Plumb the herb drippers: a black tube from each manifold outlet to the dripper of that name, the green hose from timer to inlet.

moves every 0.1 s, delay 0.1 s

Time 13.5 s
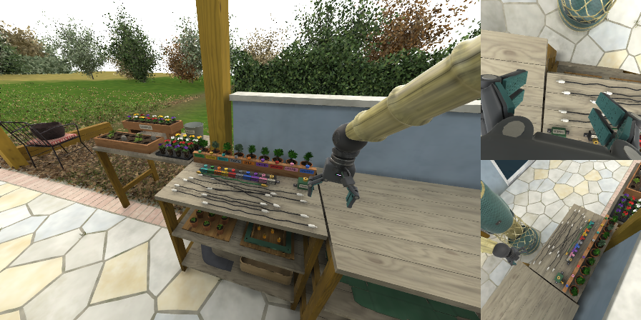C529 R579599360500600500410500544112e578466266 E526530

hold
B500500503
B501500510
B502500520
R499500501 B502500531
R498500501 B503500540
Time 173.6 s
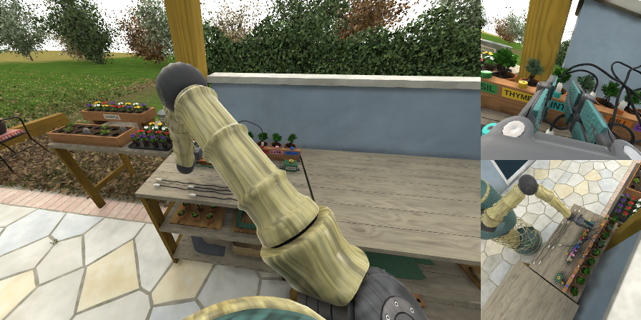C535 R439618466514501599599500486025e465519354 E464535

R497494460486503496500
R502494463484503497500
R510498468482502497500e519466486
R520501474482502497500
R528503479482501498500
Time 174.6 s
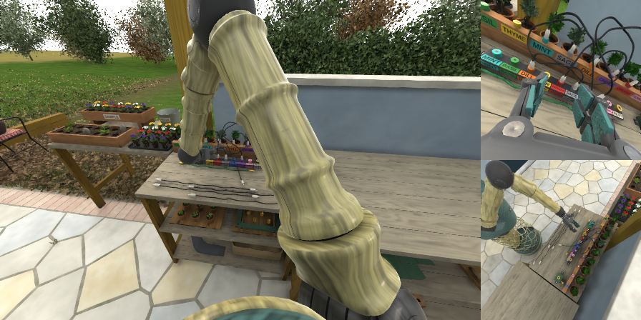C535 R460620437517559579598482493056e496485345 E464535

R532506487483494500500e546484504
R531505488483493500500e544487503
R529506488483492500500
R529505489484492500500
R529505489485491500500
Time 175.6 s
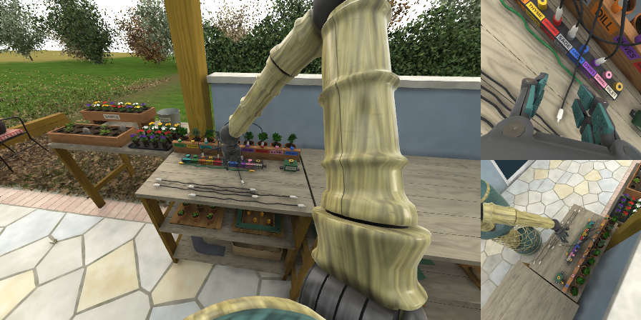C535 R492626424499594534592488537056e556483354 E464535

R521506491487488498500
R519506492487488497500
R518506492487488497500
R516507492487487497500
R517508493489488497500
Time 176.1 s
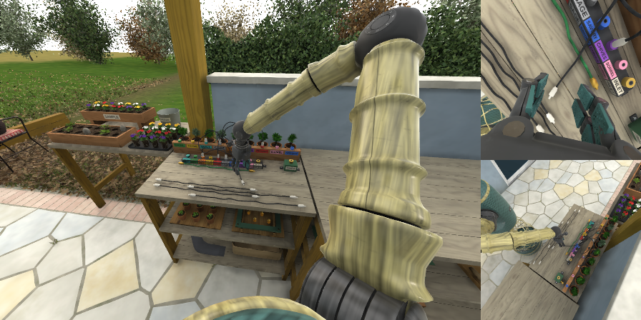C535 R502629420498599512582495557056e579496359 E464535

R518510492491491497500
R515509493494494498500
R507504496
hold
hold
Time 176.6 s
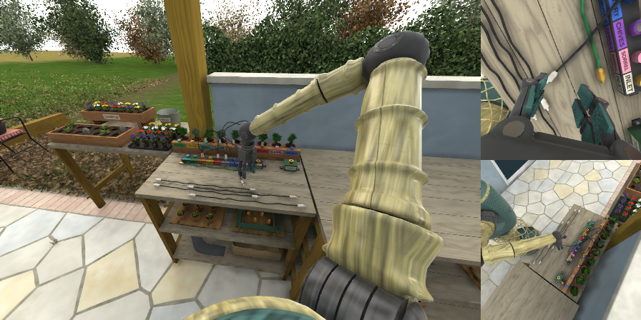C535 R508633417500600500574500567056e589505362 E464535

R500500500
R498502501500504500500
R494504501500512500500
R490505501500517500500
R489505501500518500500
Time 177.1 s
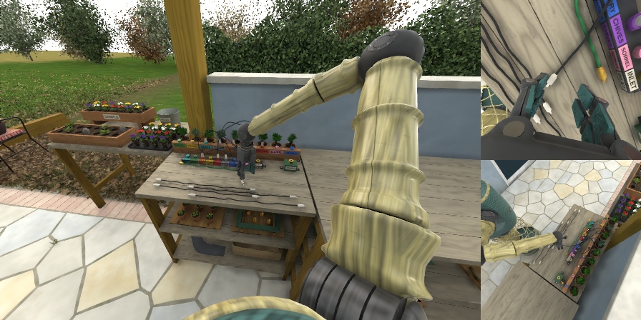C535 R506635417500600500584500555056e584504363 E464535

R490505501500518500500
R491505502500518500500
R492504502500514500500
hold
hold
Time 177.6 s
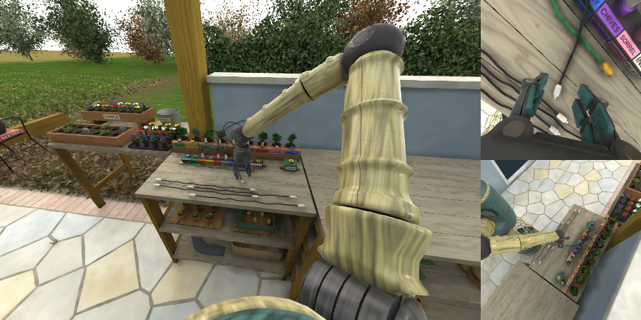C535 R502637418500600500595500531056e576502365 E464535

hold
hold
R498515499500500500467e491503506
R498529499
R499527500
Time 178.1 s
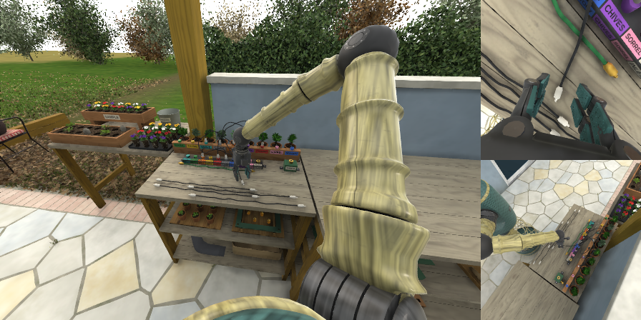C535 R502642419500600500595500531042e574502366 E464535

R500516500
R500506499
hold
hold
R500502499500500500477
